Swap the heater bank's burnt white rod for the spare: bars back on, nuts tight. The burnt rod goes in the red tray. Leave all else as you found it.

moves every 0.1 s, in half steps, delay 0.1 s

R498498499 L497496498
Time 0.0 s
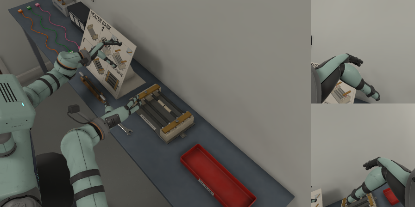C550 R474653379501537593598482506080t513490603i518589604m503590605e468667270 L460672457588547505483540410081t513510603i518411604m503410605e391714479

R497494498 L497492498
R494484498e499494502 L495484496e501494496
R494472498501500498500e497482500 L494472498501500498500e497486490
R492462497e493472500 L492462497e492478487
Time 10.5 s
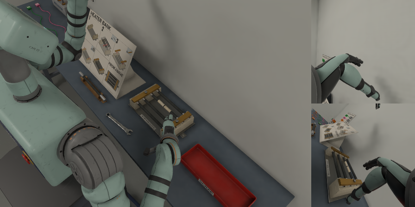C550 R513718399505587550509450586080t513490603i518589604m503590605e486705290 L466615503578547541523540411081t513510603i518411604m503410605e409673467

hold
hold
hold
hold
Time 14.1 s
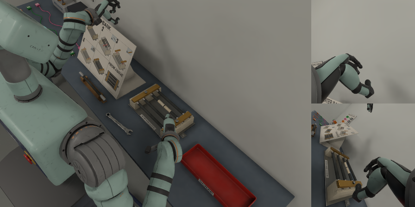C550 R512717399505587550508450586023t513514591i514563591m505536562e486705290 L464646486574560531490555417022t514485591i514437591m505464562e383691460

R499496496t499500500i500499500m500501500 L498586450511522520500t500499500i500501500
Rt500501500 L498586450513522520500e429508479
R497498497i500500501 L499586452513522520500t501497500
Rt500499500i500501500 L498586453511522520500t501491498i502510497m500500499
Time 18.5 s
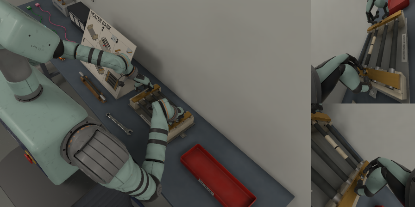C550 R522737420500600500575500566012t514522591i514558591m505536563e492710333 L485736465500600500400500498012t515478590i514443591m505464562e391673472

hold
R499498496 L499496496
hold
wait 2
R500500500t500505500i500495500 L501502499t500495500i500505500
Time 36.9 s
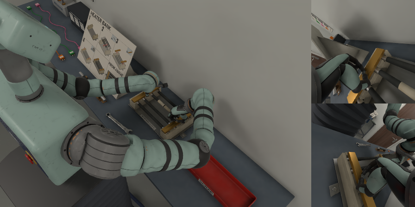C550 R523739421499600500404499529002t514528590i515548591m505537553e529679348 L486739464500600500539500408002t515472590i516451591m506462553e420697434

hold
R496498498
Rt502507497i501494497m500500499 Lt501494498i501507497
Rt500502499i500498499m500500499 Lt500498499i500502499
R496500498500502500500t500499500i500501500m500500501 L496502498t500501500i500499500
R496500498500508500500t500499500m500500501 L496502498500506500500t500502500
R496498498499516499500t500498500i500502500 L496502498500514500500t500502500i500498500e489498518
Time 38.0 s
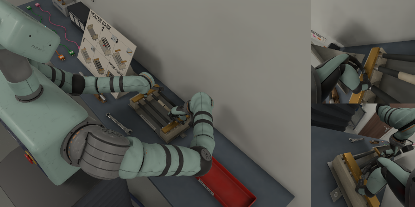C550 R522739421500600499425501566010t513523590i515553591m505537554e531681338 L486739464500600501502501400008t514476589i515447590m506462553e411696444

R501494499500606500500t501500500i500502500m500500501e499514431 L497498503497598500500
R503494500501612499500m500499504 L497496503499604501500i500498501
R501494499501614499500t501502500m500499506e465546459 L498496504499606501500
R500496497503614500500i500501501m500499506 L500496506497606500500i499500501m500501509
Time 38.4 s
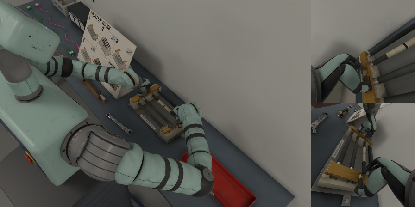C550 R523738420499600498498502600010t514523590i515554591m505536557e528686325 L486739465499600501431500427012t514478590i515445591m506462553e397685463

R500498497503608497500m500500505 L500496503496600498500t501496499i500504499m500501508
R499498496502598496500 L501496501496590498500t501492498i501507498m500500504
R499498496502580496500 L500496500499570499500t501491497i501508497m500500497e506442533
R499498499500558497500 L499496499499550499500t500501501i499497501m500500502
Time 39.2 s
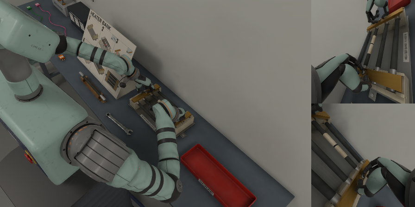C550 R523738420500600500575500566010t514523590i515555592m505536562e508703330 L487738465500600500400500498011t515477590i514444591m506464562e395669474

Rt500502501i500497500 Lt500497500i500501501
Rt500505500i500495500 L500500500t500495500i500505500
R499500499
Ri500495500 L499502499500498500500i501505500
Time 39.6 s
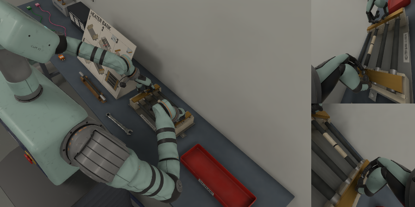C550 R523738420500600500575500566005t514526590i515552592m505536562e509703330 L487738465500600500400500498007t515474591i515446592m506464562e395669474

R499500499500498500500t501500500i500495500 Li500505500
R499500499500492500500t500500499i500498499 L496500498501494501500t500504500
R497500497500486500500t501504497i501495497m500500498 L496500498501488501500t500501499i500501499
R497500497500476500500t501507496i502493496m500500497 L497500500500478500500t501497498i501504498m500500498
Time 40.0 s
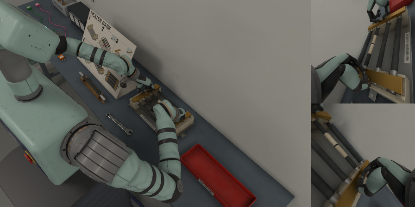C550 R523739420500600500571500570003t515527590i515550591m506536562e510702329 L487738465500600500400500493006t514475590i515449591m506464562e395670473

R499498499499466501500 L497500500500468500500t501492496i502507496m500500497
R499496499499454501500t500507498i501492497m500500497 L496498498500458500500
R497496500500444500500m500500497 L494498500500448500500t501492497i501508497m500500497
R499496499500432500500i501492497 L496498498501438499500m500500497
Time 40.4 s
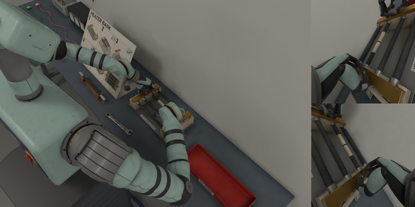C550 R523739420500600499549500587002t515528589i516549591m506537558e516698326 L487739465500600499405499467003t515472589i516450591m506463559e394674471

R500496500501424501500t501508497m500500497 L494498497503430500500i501508497
R499496501501416501500 L494498497501422501500i501509496m500500497
R496496501500410503500 L494498497500416500500e540548449
R496496501499408501500m500500498e531456537 L496500496503414500500m500500498
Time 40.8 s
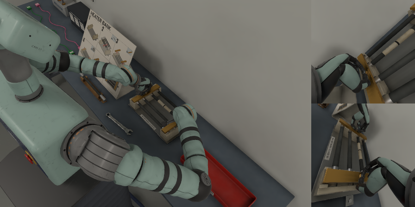C550 R523739421500600500481501598001t514528590i516549591m506537555e531682326 L486739465500600499444499417002t515471590i515451591m506463555e399687461

R493496501500408500500 L496500496503416500500m500500498
R492496500501414501500 L495500494501420501500
R493498498500420503500 L496500496501426501500
R494498500499428501500m500501499 L496500496501434501500m500499499e553514440
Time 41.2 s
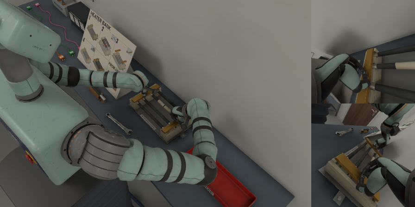C550 R523739421500600500430500572001t514528590i516549591m506537554e533679334 L486739465500600499494499400002t515472590i515451591m506463554e408694449

R494498500500438500500 L496500496501442501500
R493498498500450500500 L497500497500454500500
R494498497499462499500 L497498497501464499500
R496498498499478499500 L497498497501480501500
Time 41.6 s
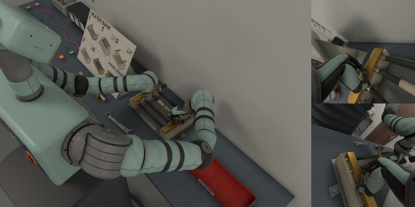C550 R523739421499600500405499532002t514528590i516548591m506538553e531677347 L486739464500600500537500407003t515472590i515452591m506462553e419696436

L496498498501494501500
hold
hold
Rt501504498i500496498 L497500497t501496498i501504498
R496498498499502499500t501500500i500499500 L497500497499502499500t499500500i500501500
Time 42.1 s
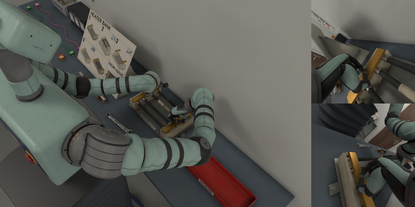C550 R523738421499600500404499528002t514528590i516548591m506538553e530677349 L486739464500600500539501408002t515472590i515452591m506462553e420696435

R496498498499508499500t500499500i500501500 L496500498499506499500t500501500i500499500
R496498498501516499500t500499500i500502500 L496502498500514500500t500502500i500499500
R497498497501534499500t500499500i500503500 L496502498500530500500t500502500i500498500
R497496500500554500500t500497500i500503500 L496500498500548500500t500503501i500497501e458494549
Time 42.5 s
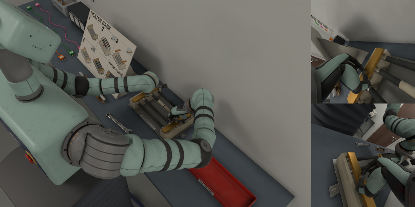C550 R522738421500600500409500542005t514526590i516550591m506538553e531678345 L486739464500600500527500404005t515474589i515450590m506462553e417697438

R499496501499578499500t500496501i500504500 L496500498500570500500t499504501i499496501
R499494501499596499500t500496500 L496498501497588500500t499504501
R500494500501606499500t500498499i499503500m500500501e504508431 L497498503497598500500t499504500e434456594
R504496499501612499500t501501499m500499505 L498496504499604501500
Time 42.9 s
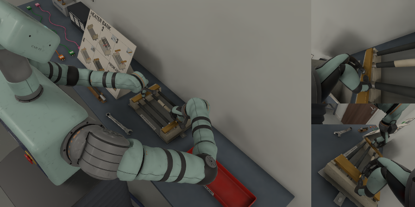C550 R523738421501600498456502590012t513521590i516554591m506538553e533679331 L486739464500600501466501406011t514478590i515446591m506462553e403691455

R503496497503614500500t501502500 L500496503499606501500
R502496496504614499500i499501500m500500505e447568475 L501494504497604500500t500500501i499497501m500501510
R500496497503610497500m500500505 L500494503496600498500t500498500i500501500m500501509
R497496497503600497500m500500505 L500496500496592498500t501494499i501505499m500500505
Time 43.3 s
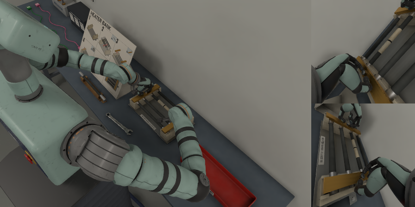C550 R523738420499600498529502596010t514523590i515555591m506537558e527687325 L486738465499600501413499450012t514479590i515445591m506464557e395681466

R497496497502580496500 L500496500499572499500t501491497i502509496m500500498
R499498499502558496500 L500496500499550499500t500500501i499498501m499500502e512454522
R499498499502532496500 L499496499499528499500i499495501
R499496499500512497500 Li499494502
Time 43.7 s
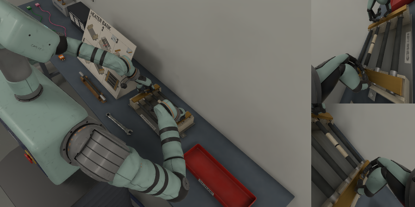C550 R523738420499600500573501568010t514523590i515555591m506537562e514699329 L487739465500600501400500496006t515474589i515448590m505464560e395669473

R499496499
Li499497501
Rt500503500i500498500 Lt501497500i500501501
Rt500505500i500495500 L500500500t500495500i500505500
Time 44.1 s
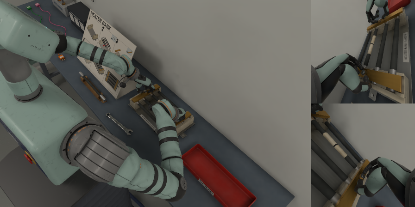C550 R523738420500600500575500566010t514523590i515555591m506537562e512701330 L487738465500600500400500498011t514477591i514443592m505464563e395668474

R499500499500498500500
Ri500495500 L497500500500498500500t500497500i501505500
R499498499500498500500i500496501 Lt500502500i500505500
R499498499500494500500t500498499i500499499 L497500497500494500500t500504500i500501500
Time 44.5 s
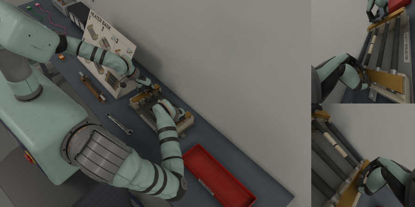C550 R523738420500600500575500567003t515528591i515551591m506537562e512700330 L487738465500600500400500497004t514472591i515448592m505464563e395668474

R499500499500486500500t501502498i501496498m500500498 L497500497500488500500t500500498i500503498m500500499
R499500499500476500500t501506496i502493496m500500497 L497500500500478500500t501495497i501506497m501500497
R499498499500466500500 L497498500500468500500t501492496i501508496
R499496499500454500500t500508497i501492497m500500497 L496496498500458500500m500500497
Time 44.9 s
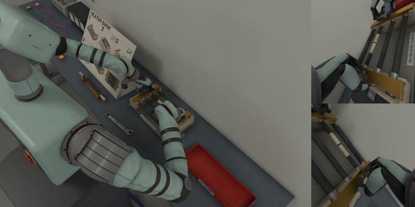C550 R524739420500600500561500579002t515528589i516549590m506537560e517697327 L487739465500600500402500481003t515472589i515450590m505464560e394672472

R497496500501444501500m500500497 L496496498500448500500t501493498i501508497m500500497
R500494500501434501500 L496496498501438499500
R500494500500424500500t501508497m500500497 L494496497503430500500m500500497
R499494501500416500500 L494498497501422501500t501492497i502509496e528546460
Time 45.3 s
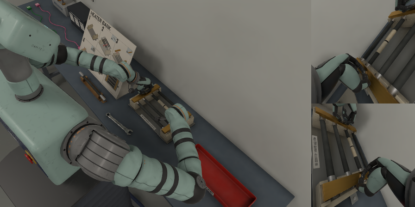C550 R523739420501600500515500599002t515528590i515549591m506537557e528686325 L486738465500600500421500439002t515471590i515450591m505464557e395681466

R497494503500410503500 L494498497500416500500t500493497m500500497
R496496501500408503500i502492496m500500498 L496498496503414500500
R493496501501410501500 L496500496503416500500
R493496501501414501500 L495500494503420500500m500499498e555536430
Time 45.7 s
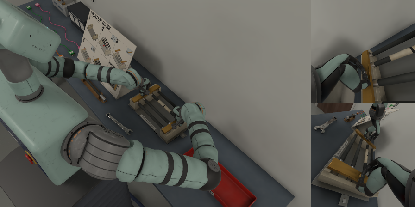C550 R523739421501600500449500586002t515529590i516549591m506537554e535676332 L486739465500600499473499404001t514471590i516451591m505464554e405692454

R494496500499418501500m500501498 L496500496503426500500e557524431
R493496498499428501500 L496500496501434501500
R493498498500438500500 L496498496501442501500
R494498500500450500500 L497498497501454501500
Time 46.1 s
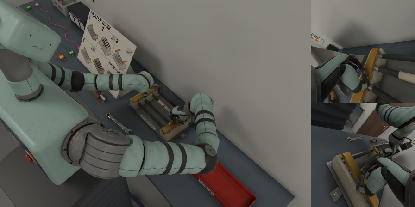C550 R523739421500600500411500546002t514528590i517548591m506538552e533675344 L486739464500600499523499403002t514472590i516451591m505463553e416696440

R494496500500462500500 L497498497501464501500
R496498498499478499500 L497498497501480499500
R496498498 L497498497501494499500
L496498498
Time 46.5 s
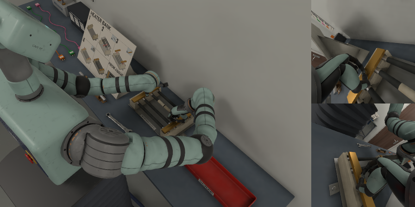C550 R523739421499600500404499529002t514528590i517548591m506538552e531675349 L486739464500600500539500408002t514472590i516451591m505463553e420696435

Lt502492496
Rt502506497i500494497 Lt502494497i500506497
Rt501502499i500498499 Lt501498499i500502499
R496498498501502499500t500499500i500501500 L497500500500502500500t499501500i500499500
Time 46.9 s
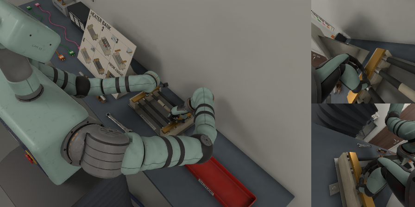C550 R523739421500600500404500529003t514527590i516548591m506538552e531675349 L486739464500600500539500408003t515472590i516451591m505463553e420696435

R496498498501508499500t500499500 L496500498500506500500t499501500
R497498497500516500500t500499500i500502500 L497500497500514500500t499502500i500498500e491498519
R497496500500534500500t500498500i500503500 L496500498500530500500t500503500i500498500
R497496500500554500500t500496500i500504500 L496500498500548500500t500504500i500497500
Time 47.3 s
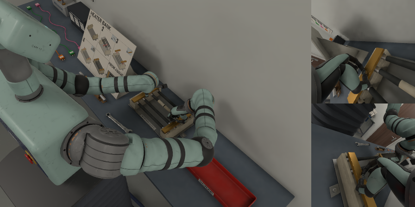C550 R522739421500600500409500542006t514525590i517550591m506538552e532675345 L486739464500600500527500404006t514474589i516449590m505463553e417696439

R497494500499576499500t500496500 L497498500500570500500t500504501i500497501
R499494501499594499500t500497500 L496498501497586500500i500497501e436468589
R501494501501604499500t501500500i499502500m500499503e508502438 L497496503497596500500
R503494500503608500500m500498506 L498496504497600500500
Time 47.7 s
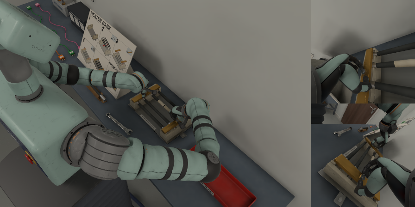C550 R523738421501600498447502585011t513522590i517553591m506538552e535675335 L486739464500600501476501403010t514477590i516446591m505463553e407693451

R502496496503610500500m500498506 L498494504497604500500t499501500
R502496496501612499500t500501500i499501500m500499506 L501494504497606500500
R500496497503608497500m500501505e437582493 L501494501497600500500t500499500m500500502e472430553
R500498497503600497500 L500494500499592499500i499499500m500501504
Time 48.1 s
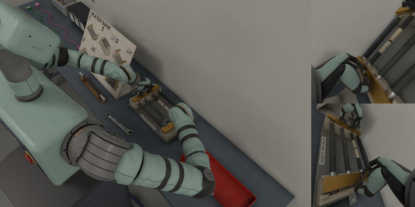C550 R523738420499600499537501593010t514523590i515555591m506536560e527687326 L486738465499600501410499457011t513478590i516446591m505463553e395677470

R499498496502582496500 L499496501497574497500m500501504
R497500497499562496500 L500496500496554498500t501499500m500500505
R497498497500534497500 L500496500499530499500m500500505
R499498499500512497500
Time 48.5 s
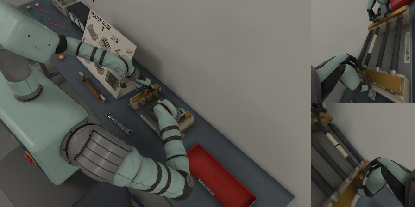C550 R523738420499600500574501567010t514523590i515555591m506537562e516698330 L487739465500600501400500497010t514476590i515445591m505463559e395668474

Li499500501m500500503
hold
Rt501502500i500498500 Lt500498500i499501500
Rt500505500i500496500 Lt500496500i500505500m500500501
R499498499500498500500 L499498499t500496500
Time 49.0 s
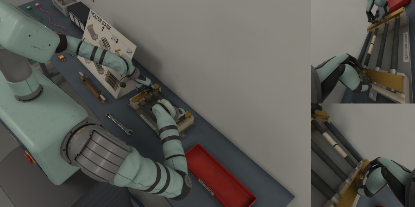C550 R523738420500600500575500566009t514524590i515554591m506537562e516698330 L487738465500600500400500498009t514476590i514445592m505463562e395668474

Ri500496500 Li500505500
R499498499500498500500t500502500i500496500 L497498497500498500500t500498500i500499500
R499498499500494500500t500498500i500500501 L497500497500494500500
R499498499500488500500t500500499i500498499 L497498497500488500500t501500499i501504498
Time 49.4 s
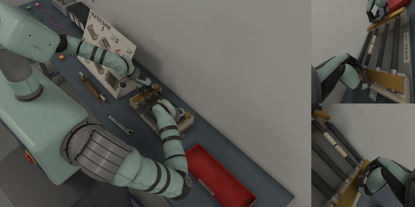C550 R523738420500600500574500567003t514528591i515551591m506537562e516697330 L487738465500600500400500496004t514472590i515448592m505464562e395668474

R499498499500478500500t501504497i501495497m500500497 L497498497500480500500t501497498i501508497m500500498
R499498499500466500500t501507496i501492495 L499498499500470500500t501494496i502511495m500500497
R499496499500454500500i501493496e542462483 L497496500500458500500i502510496
R499494499500444500500t501507497i502492497m500500497 L496496498500448500500t501493497m500500497
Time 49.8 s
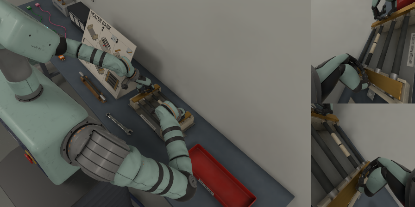C550 R523739420500600500558500581002t515528589i515549590m506537560e523692327 L487739465499600500403499478002t515472589i515450591m505464560e394673472

R500494500501434501500 L496496498501440499500m500500497
R499494501501426501500i501492497m500500497 L494496497501432499500i501508496e515542469
R497494503501418501500t500508497m500500497 L494498497503422500500i501509496m500500497
R497494503500410503500 L494498497503416500500
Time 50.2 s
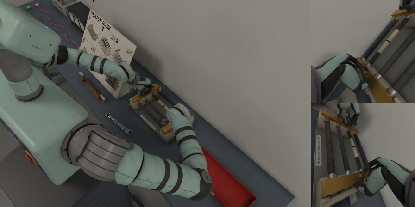C550 R523739420501600499509500600002t515528589i516549591m506537557e533679326 L486738465500600499424499435002t515471589i516450591m505463557e397683465

R496494501499408501500 L495498494501416499500
R493494501500410500500m500500498e505484544 L495498494501416499500t500493497m500500498e553542437
R493494501501412501500 L496500496501420501500
R492496500500418503500 L496500496501426501500
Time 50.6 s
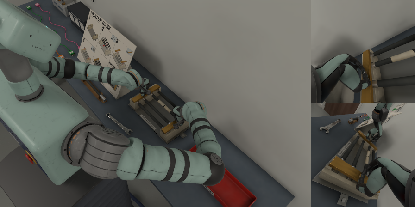C550 R523738421501600499444501583002t514529590i515549591m506537554e536673335 L486738465501600499479499402002t515471590i516451591m505463555e407692452

R493498498500428503500 L496498496501434501500m500499499
R494498500500436500500 L496498496501442501500
R494496500500448500500 L497498497503452500500
R493496498500460500500 L497498497503462500500e537494472
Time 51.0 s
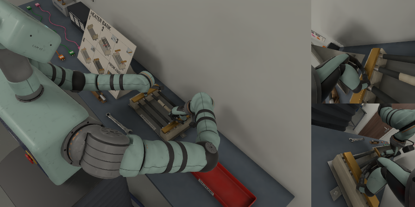C550 R523739421500600501409500542002t514529590i515549591m506537553e533674346 L486739464500600499526499404002t515472590i516451591m505463553e417696439

R494498500499476499500 L497498497500478500500
hold
hold
Rt502507497i501494497m500501499 Lt501494497i500506497
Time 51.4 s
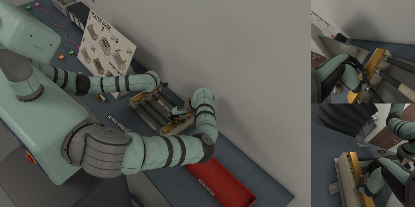C550 R523739421500600500404499528002t514528590i515548591m506537553e532673349 L486739464500600500539500408002t514472590i516451591m505462553e420695437

R496498498499502499500t501503499i501498499 L496500498500502500500t500498499i500502499
R496498498499508499500t500499500i500501500m500499500 L496500498500506500500t500501500i501500500
R496496498500516500500m500499501 L496500498500514500500t500501500i501499500
R496496498500534500500t500498500i500502500 L496500498500530500500t500502500i500498500
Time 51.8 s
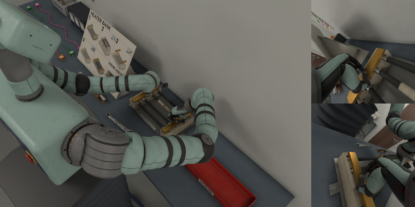C550 R523738421500600500405500532004t514527590i516549591m506537553e533674347 L486739464500600500536500407004t514473590i516450591m505462553e419695438

R497496500500554500500t500498500i500502500 L496500498500548500500t500503500i500498500
R497494500500576500500t500497500i499504500 L497498500500570500500t500504500i500497500
R497494500499594499500t500497500 L497496500500586500500i500497501e437468588
R500494500500602497500 L497496503497594500500i499497501
